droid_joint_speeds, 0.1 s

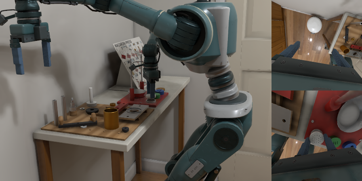R joints 91 39 -117 134 -108 71 -115, 282 -127 53, 1 0 -100, 56 -83 0, 47. L joints 114 -5 94 82 66 91 103, 421 509 301, 0 0 -100, 0 -100 0, 110. Torso joints 352. Base. Camera -170 1225 455, 35 -90 -26, -93 -36 -3

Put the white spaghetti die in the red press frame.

[-0.11, -0.03, -0.07, -0.07, -0.15, -0.05, 0.02, 0.67, 0.00, 0.00, 0.00, 0.00, 0.00, 0.00, 0.00, 0.00, 0.000, 0.000, 0.000, 0.00]
